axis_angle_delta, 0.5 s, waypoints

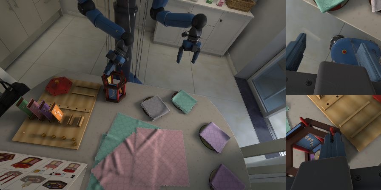R 391 -147 173, 52 -55 -66, -73 -69 0, 4. L 365 340 243, 26 0 -97, 0 -100 0, 94. Base. Camera 965 -120 768, -55 22 -81, 16 98 15

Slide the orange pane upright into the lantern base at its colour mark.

right position: -0.2 0.2 0.4; gripper: 1.6
left position: 0.0 0.0 0.0
base: 0.0 0.0 0.0
